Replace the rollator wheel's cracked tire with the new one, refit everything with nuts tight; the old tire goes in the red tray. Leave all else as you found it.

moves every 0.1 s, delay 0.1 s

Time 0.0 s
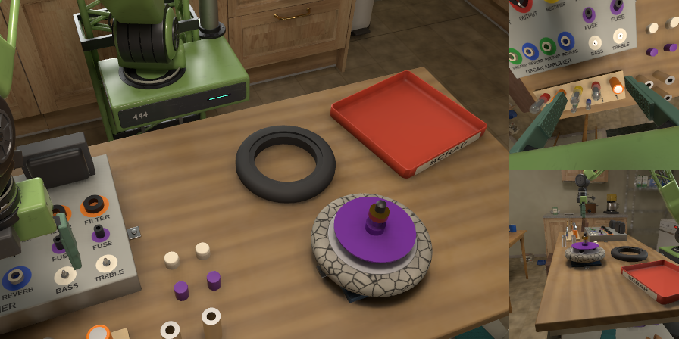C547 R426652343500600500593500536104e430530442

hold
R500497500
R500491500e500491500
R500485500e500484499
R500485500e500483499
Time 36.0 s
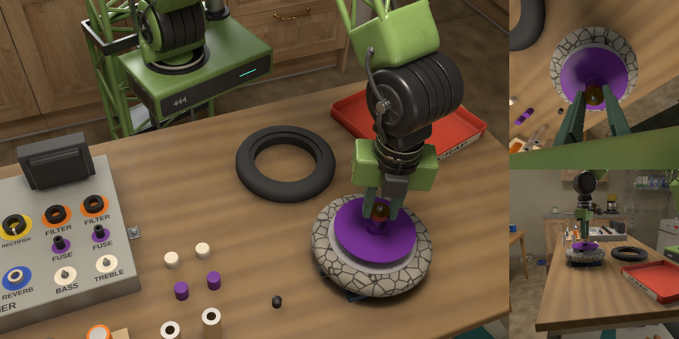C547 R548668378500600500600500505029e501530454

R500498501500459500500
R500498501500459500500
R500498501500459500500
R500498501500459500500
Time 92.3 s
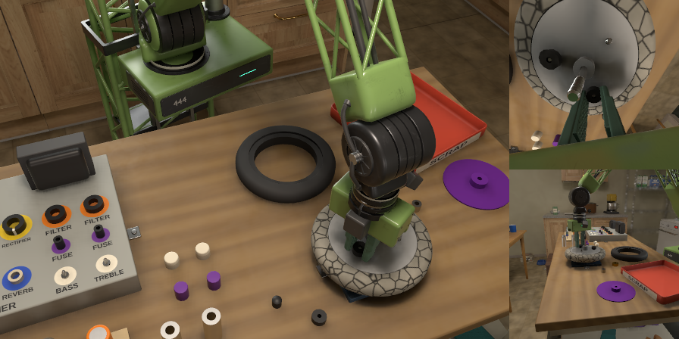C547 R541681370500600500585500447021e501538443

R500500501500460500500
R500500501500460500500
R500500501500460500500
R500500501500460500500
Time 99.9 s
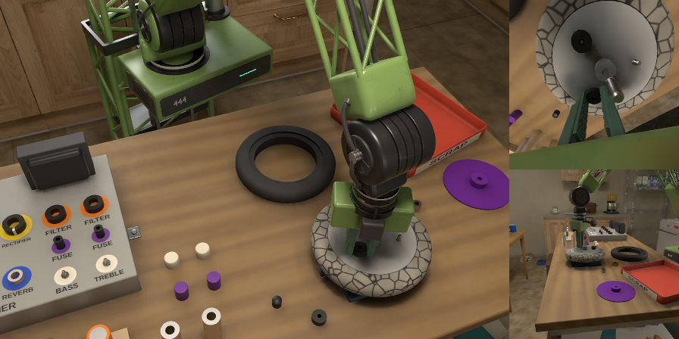C547 R541681370500600500600500505021e501537443

R500500500500460500500
R500500500500460500500
R500500500500460500500
R500500500500460500500
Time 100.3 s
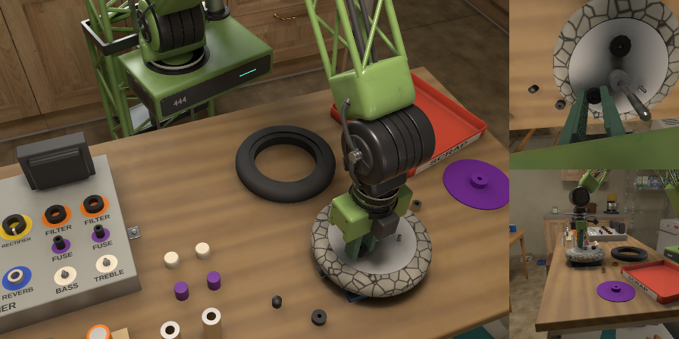C547 R541681370500600500579500561021e501537443

R500500500500460500500
R501500500500460500500
R501500500500460500500
R500500500500460500500
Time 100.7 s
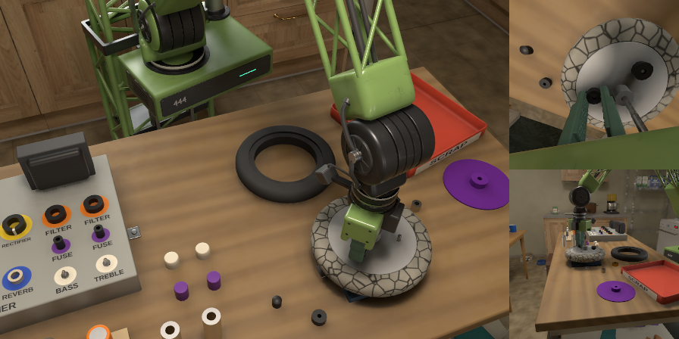C547 R541681370500600500531500595021e501537443

R500500500500460500500
R500500500500460500500
R500500500500460500500
R500500500500460500500
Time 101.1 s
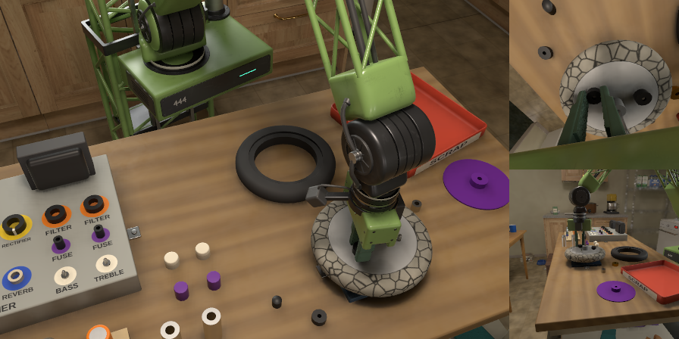C547 R541681370500600500471500596021e501537443

R500500501500460500500
R500500501500467500510
R500500500500482500509
R500500500
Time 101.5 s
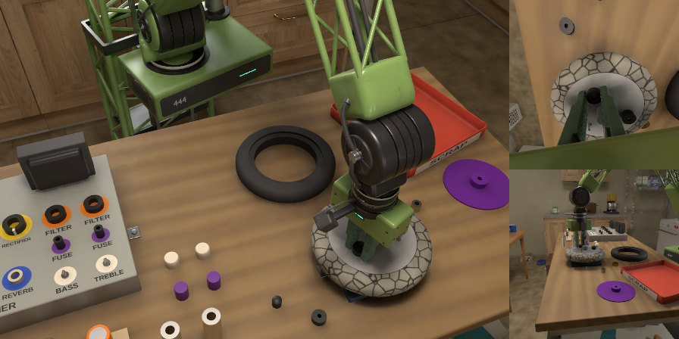C547 R541681370500600500427500569025e501537443

hold
R500500500500506500500
R500500500500522500500
R500500500500535500500
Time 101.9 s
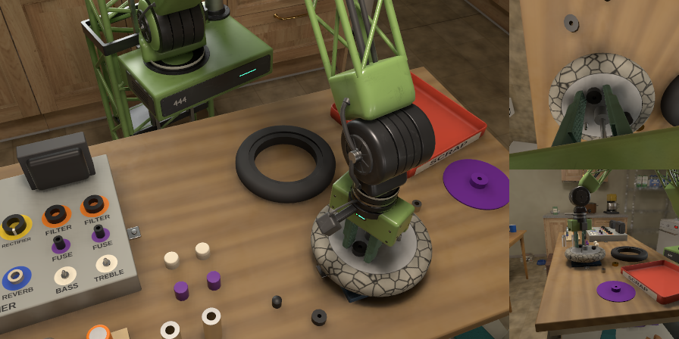C547 R541681370500600500432500573030e501537443

R500500500500539500500
R500500500500540500500
R500500500500540500500
R500500500500540500500
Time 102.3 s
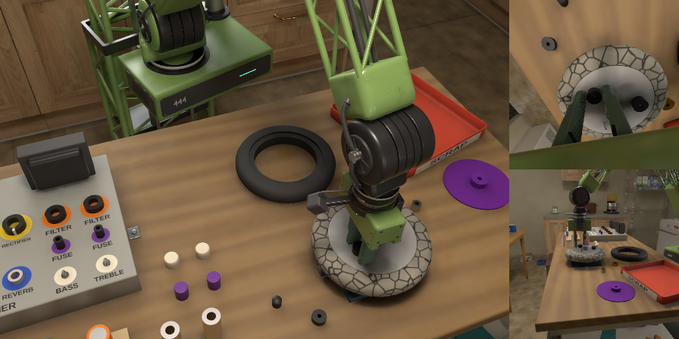C547 R541681370500600500484500599030e501537443

R500500500500540500500
R500500500500540500500
R500500500500540500500
R500500500500540500500
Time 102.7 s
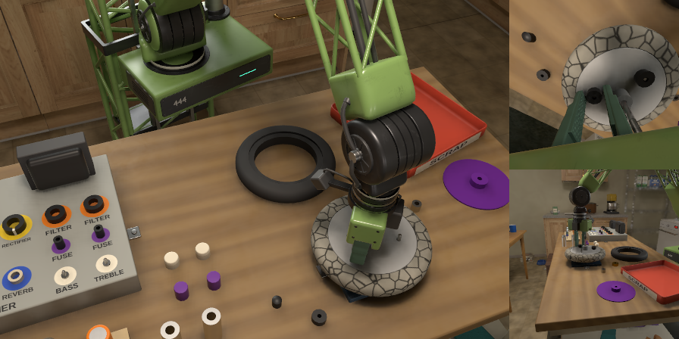C547 R541681370500600500543500590030e501537443

R500500500500540500500
R500500500500540500500
R500500500500540500500
R500500500500540500500
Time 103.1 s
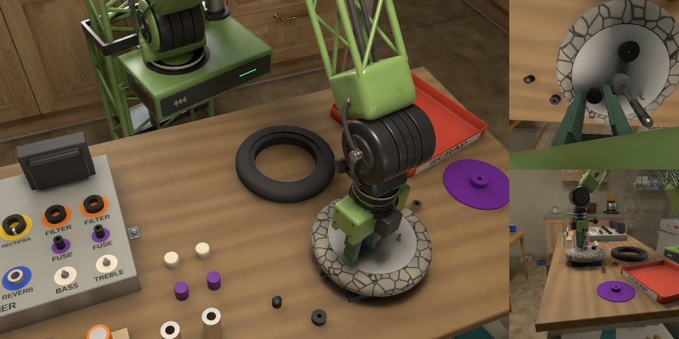C547 R541681370500600500587500550030e501537443

R500500500500540500500
R500500500500540500500
R500500500500540500500
R500500500500540500500
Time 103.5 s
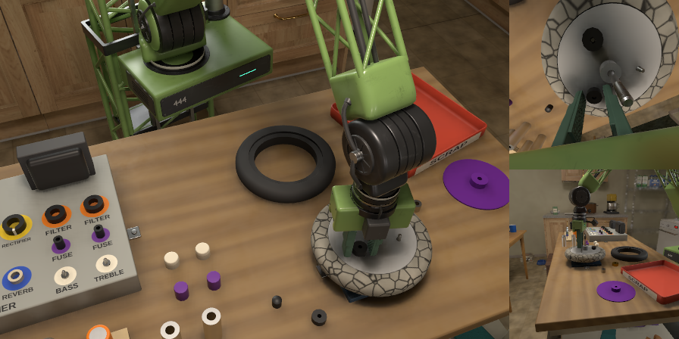C547 R541681370500600500600500492030e501537443

R500500500500540500500
R500500500500540500500
R500500500500539500500
R500500500500539500500
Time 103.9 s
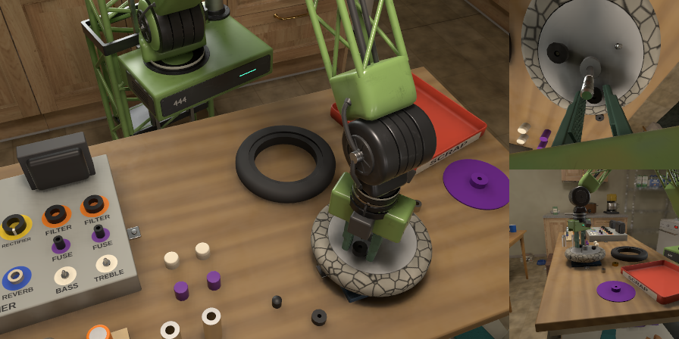C547 R541681370500600500577500437030e501537443

R500500500500540500500
R500500500500540500500
R500500500499540500500
R500500500499540500500
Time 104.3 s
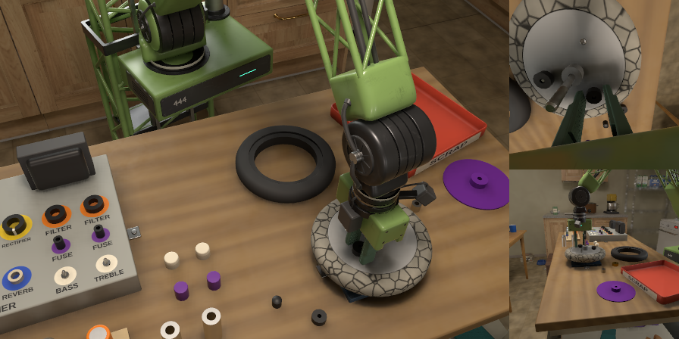C547 R541681370500600500528500404030e501537443

R500500500500541500500
R500500499500541500500
R500500500500541500500
R500500500500541500500
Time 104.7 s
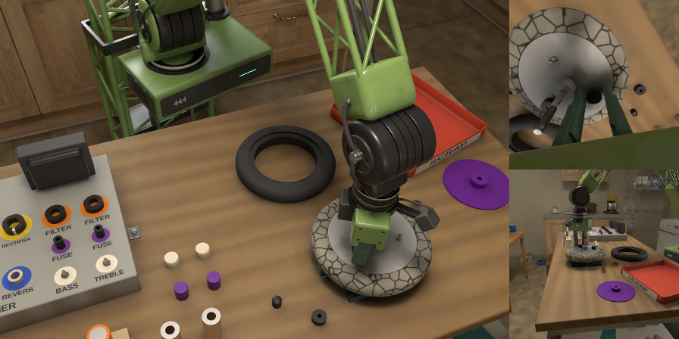C547 R541681370500600500468500405030e501537443

R500500500500541500470
R500500500500531500500
R500500500500514500500
hold
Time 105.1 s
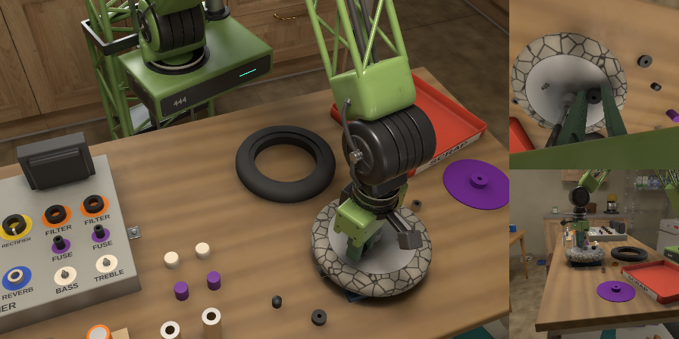C547 R541681370500600500426500433022e501537443

R500500500500500500500
hold
hold
R500499500500483500500
R500499500500465500500
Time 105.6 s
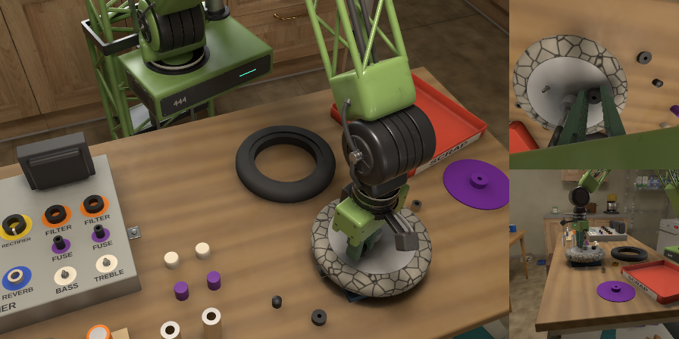C547 R541681370500600500427500431021e501537443

R500499500500459500500
R500499500500459500500
R500499500500458500500
R500500500500458500500
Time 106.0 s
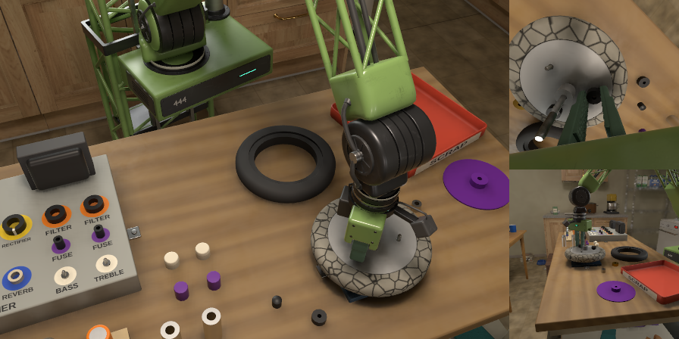C547 R541681370500600500480500402021e501537443

R500499500500460500500
R500499500500460500500
R500499500500460500500
R500499500500460500500
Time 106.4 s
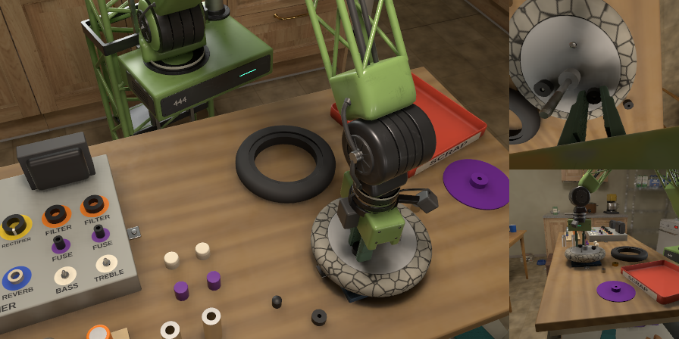C547 R541681370500600500540500408021e501537443

R500499500500460500500
R500499500500460500500
R500499500500460500500
R500500500500460500500
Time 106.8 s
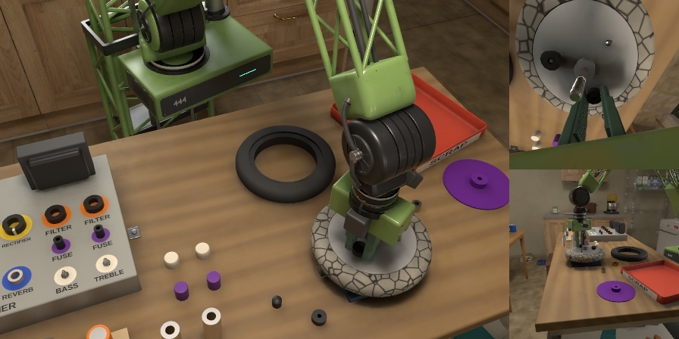C547 R541681370500600500585500447021e501537443

R500500500500460500500
R500499500500460500500
R500499500500460500500
R500499500500460500500
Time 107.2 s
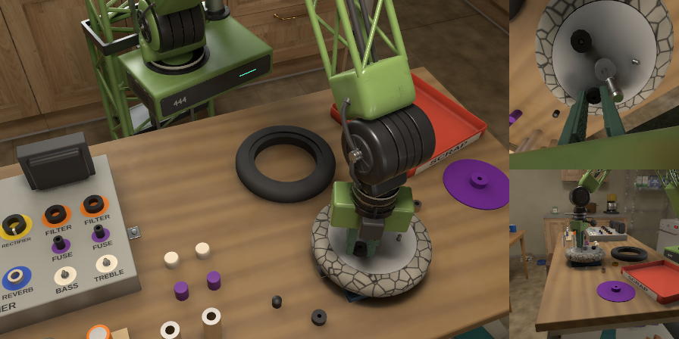C547 R541681370500600500600500505021e501537443

R500499500500460500500
R500499500500460500500
R500499500500460500500
R500499500500460500500
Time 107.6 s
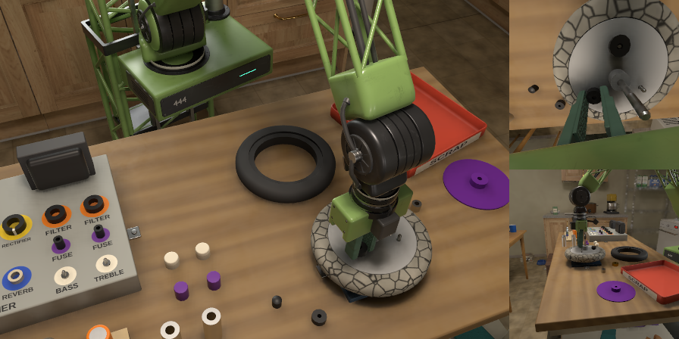C547 R541681370500600500579500561021e501537443

R500499500500460500500
R500499500500460500500
R500499500500460500500
R500499500500460500500
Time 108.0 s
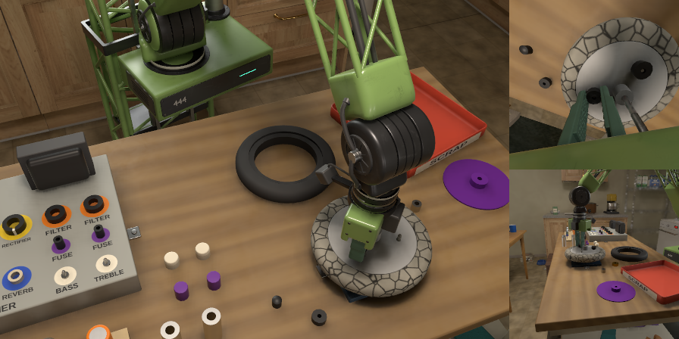C547 R541681370500600500531500595021e501537443

R500499500500460500500
R500499500500460500500
R500499500500460500500
R500499500500460500500
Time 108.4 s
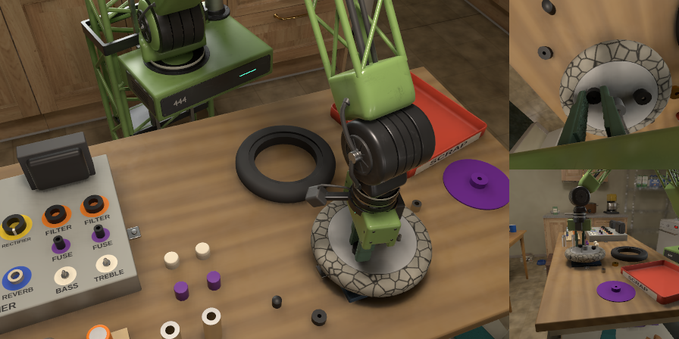C547 R541681370500600500471500596021e501537443

R500499500500460500500
R500499500500466500510
R500499500500482500509
R500500500500495500500
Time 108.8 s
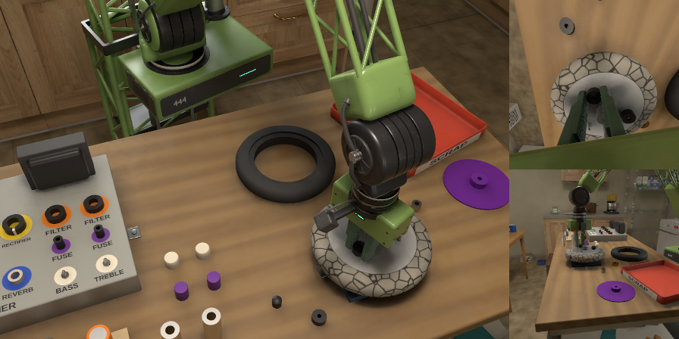C547 R541681370500600500427500568030e501537443

hold
R500500500500506500500
R500500501500522500500
R500500500500535500500
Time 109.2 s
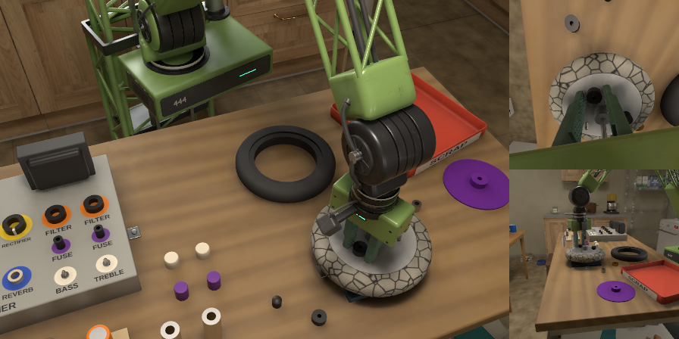C547 R541681370500600500432500573030e501537443

R500500500500540500500
R500500500500540500500
R500500500500540500500
R500500500500540500500
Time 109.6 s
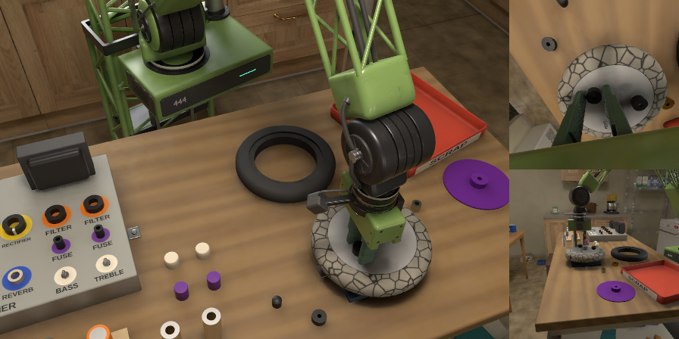C547 R541681370500600500484500599030e501537443

R500500500500540500500
R500500500500540500500
R500500500500540500500
R500500500500540500500
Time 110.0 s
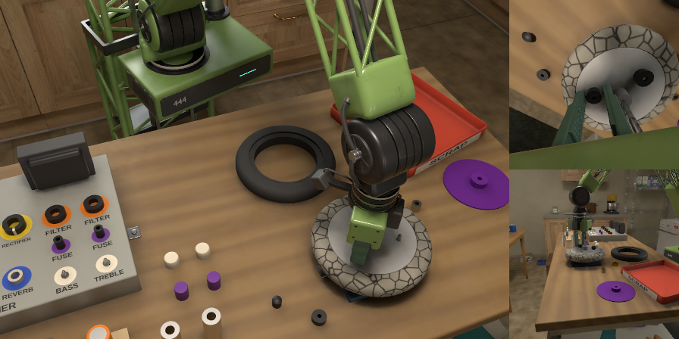C547 R541681370500600500543500590030e501537443

R500500500500540500500
R500500500500540500500
R500500500500540500500
R500500500500539500500
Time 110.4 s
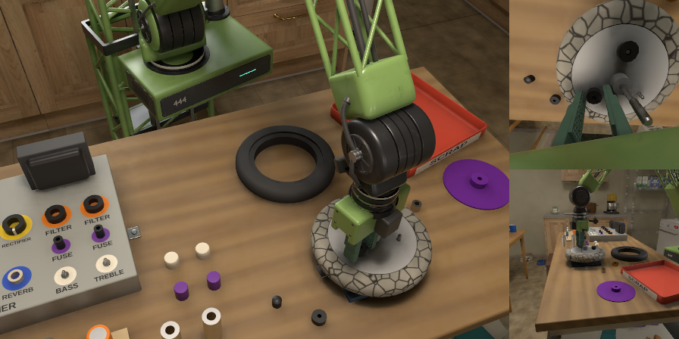C547 R541681370500600500587500550030e501537443

R500500500500539500500
R500500500500540500500
R500500500500540500500
R500500500500540500500
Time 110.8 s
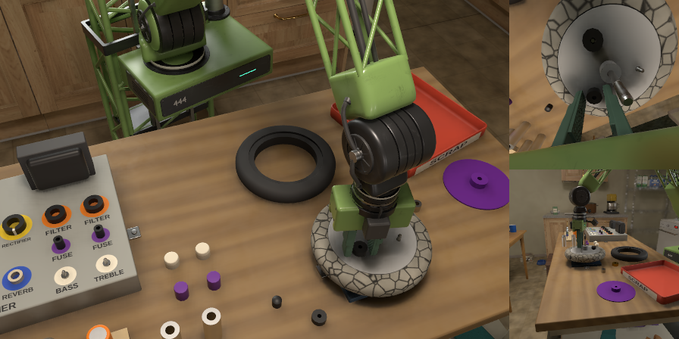C547 R541681370500600500600500492030e501537443

R500500500500540500500
R500500500500540500500
R500500500500540500500
R500500500500540500500
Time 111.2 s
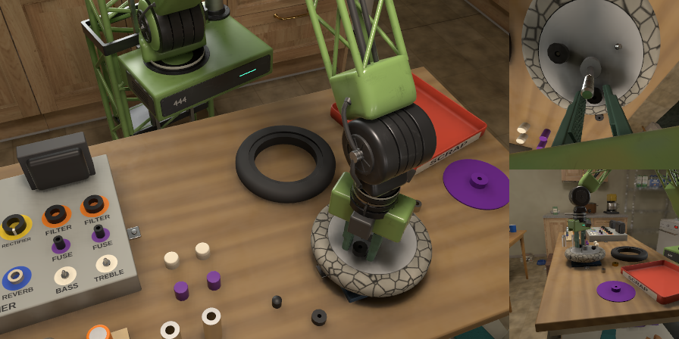C547 R541681370500600500578500437030e501537443

R500500500500540500500
R500500500500540500500
R500500500500540500500
R500500500500540500500
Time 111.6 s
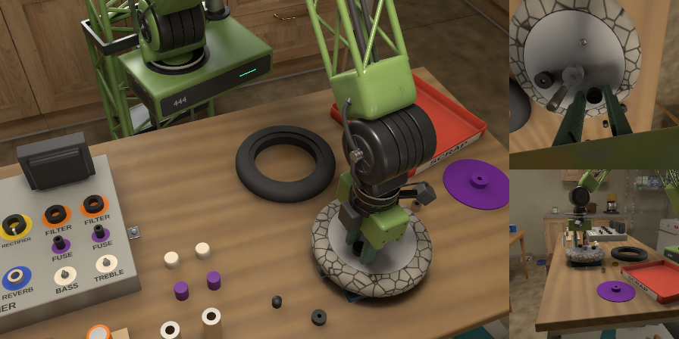C547 R541681370500600500528500404030e501537443

R500500500500541500500
R500500500500541500500
R500500500500541500500
R500500500500541500500
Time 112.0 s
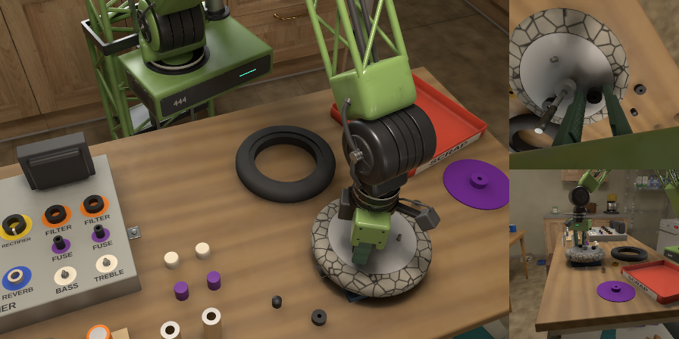C547 R541681370500600500467500405030e501537443

R500500500500541500470
R500500500500531500500
R500500500500514500500
hold
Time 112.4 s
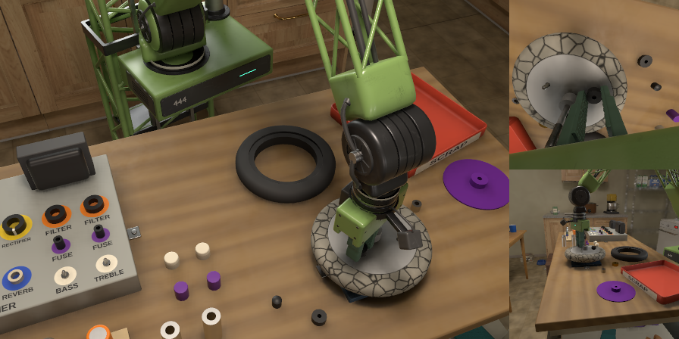C547 R541681370500600500426500433022e501537443

hold
hold
R500500500500483500500
R500500500500466500500
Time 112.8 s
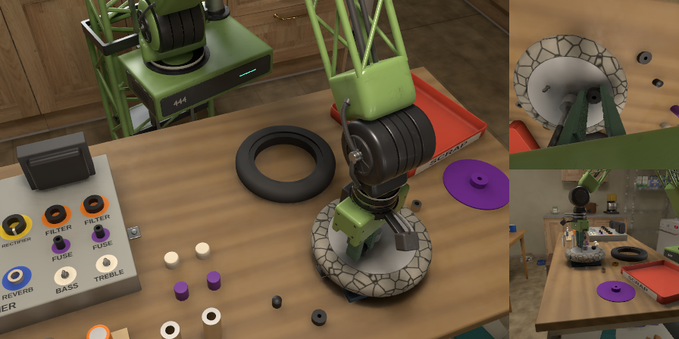C547 R541681370500600500427500431021e501537443

R500500500500459500500
R500500500500459500500
R500500500500459500500
R500500500500459500500
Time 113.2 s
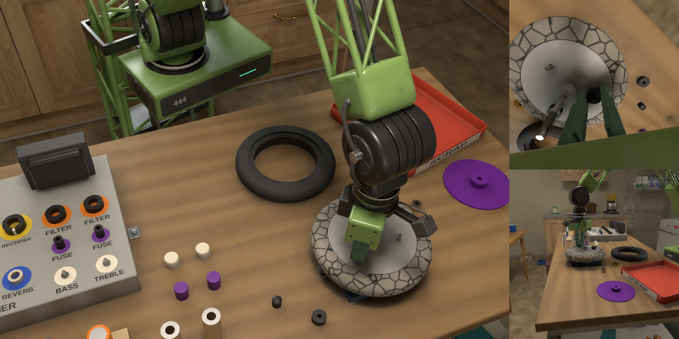C547 R541681370500600500479500402021e501537443

R500500500500459500500
R500500500500459500500
R500500500500459500500
R500500500500459500500
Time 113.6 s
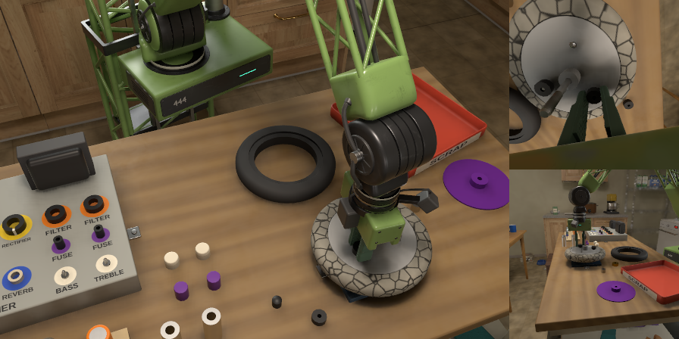C547 R541681370500600500540500408021e501537443

R500500500500459500500
R500500500500459500500
R500500500500459500500
R500500500500459500500
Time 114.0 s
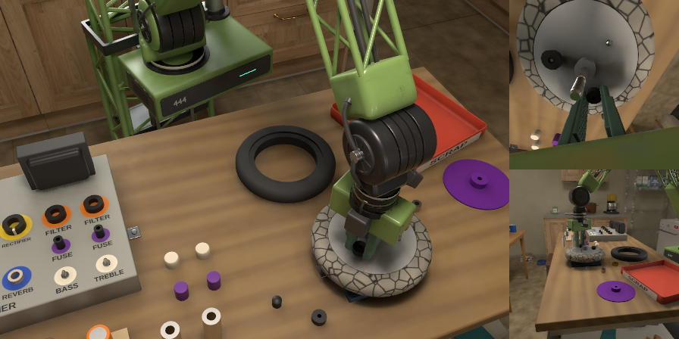C547 R541681370500600500586500449021e501537443

R500500500500459500500
R500500500500459500500
R500500500500459500500
R500500500500459500500
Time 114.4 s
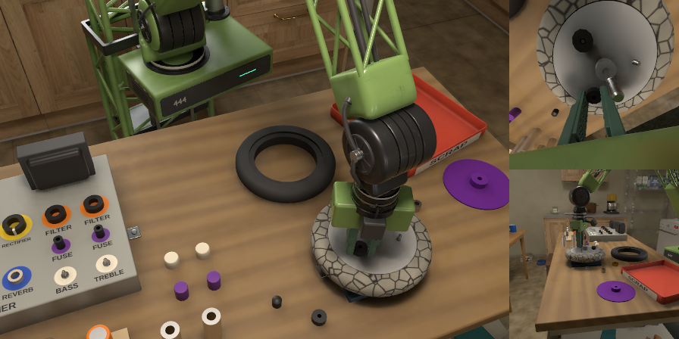C547 R541681370500600500600500508021e501537443

R500500500500460500500
R500500500500460500500
R500500500500459500500
R500500500500459500500
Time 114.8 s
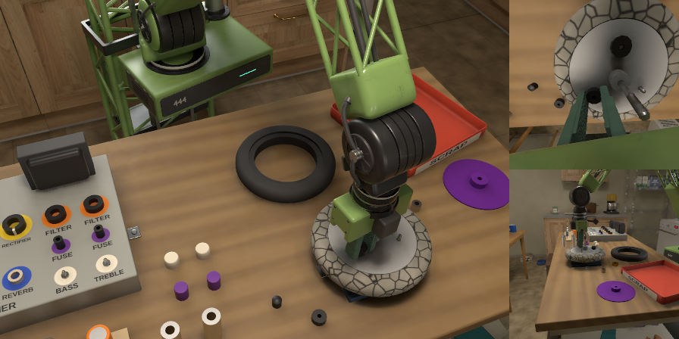C547 R541681370500600500577500564021e501537443

R500500500501459500500
R500500500501459500500
R500500500500459500500
R500500500500459500500
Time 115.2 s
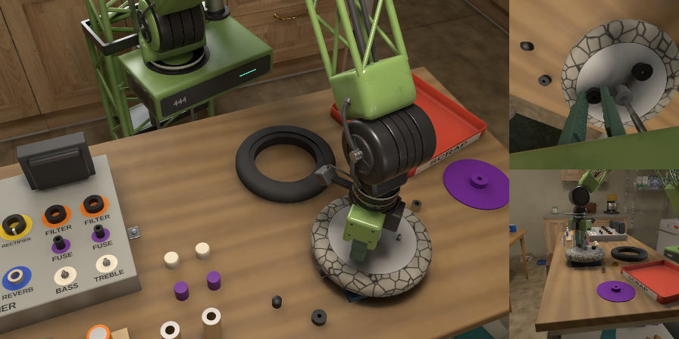C547 R541681370500600500526500597021e501537443

R500500500500459500500
R500500500500459500500
R500500500500459500500
R500500500500459500500
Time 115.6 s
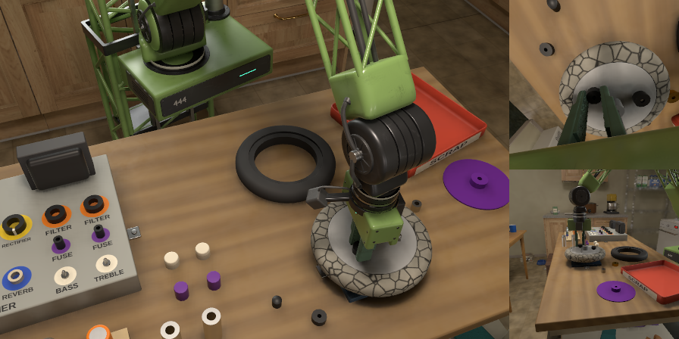C547 R541681370500600500465500594021e501537443

R500500500500459500500
R500500500500459500500
R500500500500459500500
R500500500500459500500
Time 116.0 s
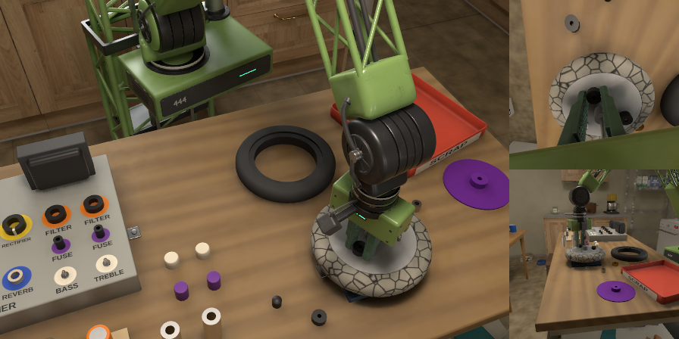C547 R541681370500600500417500556021e501537443

R500499500500459500500
R500499500500459500500
R500500500500459500500
R500500500500464500500
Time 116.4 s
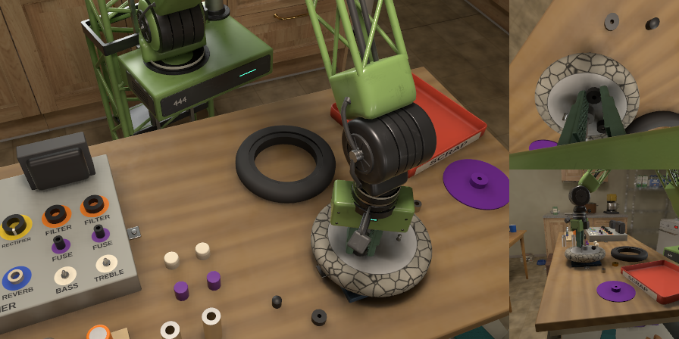C547 R541681370500600500400500497021e501537443

R500498500500480500500
R500496500500494500500
R500496500
R499496500
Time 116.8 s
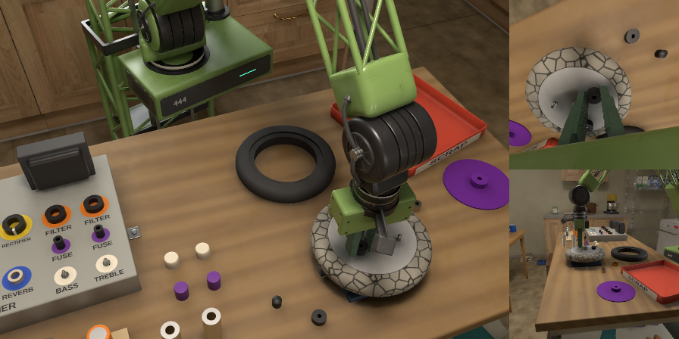C547 R541680370500600500404500472021e501537444

hold
R500499500
hold
hold
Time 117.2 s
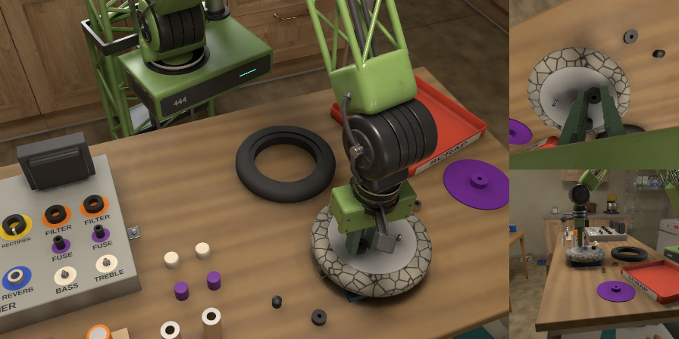C547 R541679370500600500404500472021e500536444

R500493501
R499487501500502500500
R496485500500510500500
R491489499500520500500
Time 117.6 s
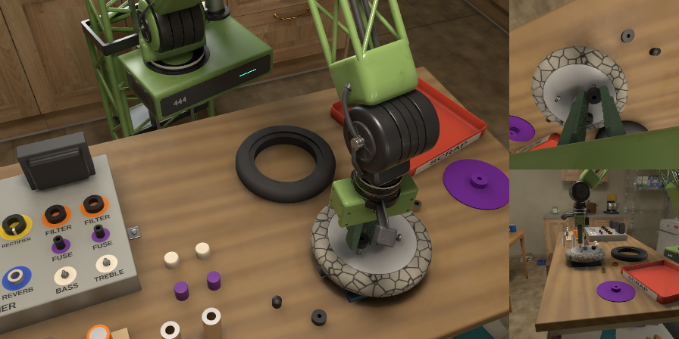C547 R540674370500600500402500478021e499534446

R485492500500530500500
R480494501500537500500
R477498500500540500500
R476501500500541500500
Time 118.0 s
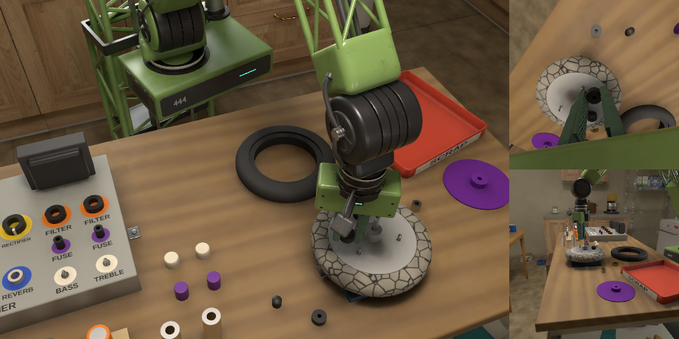C547 R532672370500600500405500530021e494532447

R477504500500541500500
R478506500500540500500
R478509500500540501500
R479511500501540501500
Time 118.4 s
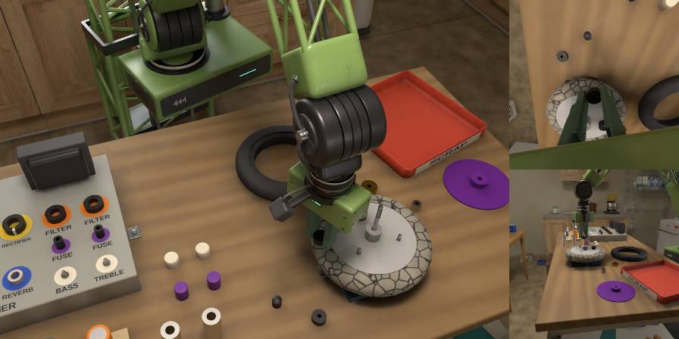C547 R522674370500600500439500579021e489531446

R481514500500541500500
R482516500500541500500
R485517501500540500500
R488520499500540500500
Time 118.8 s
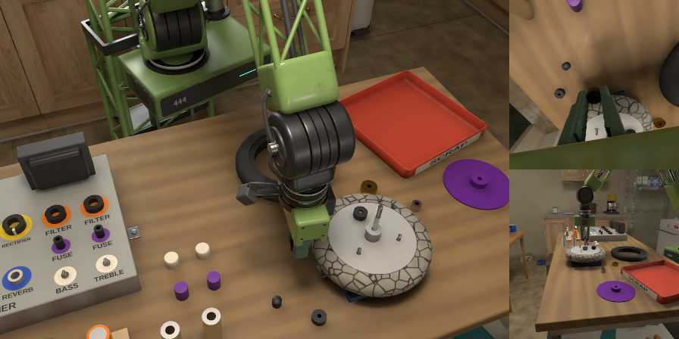C547 R515681370500600500496500600021e486533443

R490520500500541500500
R493520500500541500500
R495518500500540500500
R497517500500540500500
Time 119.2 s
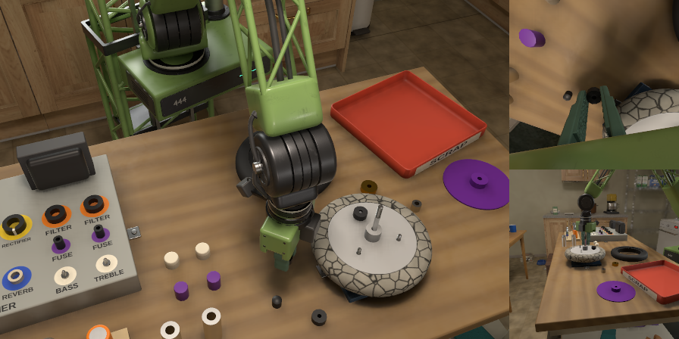C547 R511690370500600500554500584021e486536438

R498514500500541500500
R499511500500539500500
R500510500500530500500
R500509500500520500500
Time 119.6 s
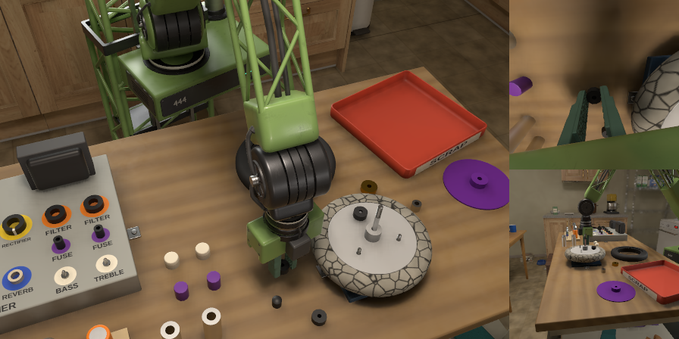C547 R511695370500600500590500543021e487539434

R500506500500510500500
R500503500500504500510
R500501500500501500509
hold
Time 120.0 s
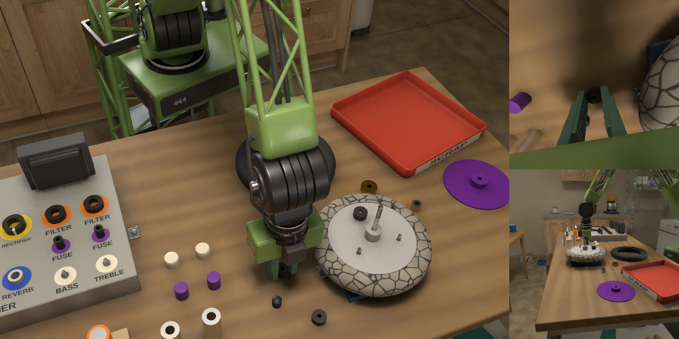C547 R511697370500600500594500534031e487540433

hold
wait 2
R500486500
R500472500500501500500
R502469502500510500500
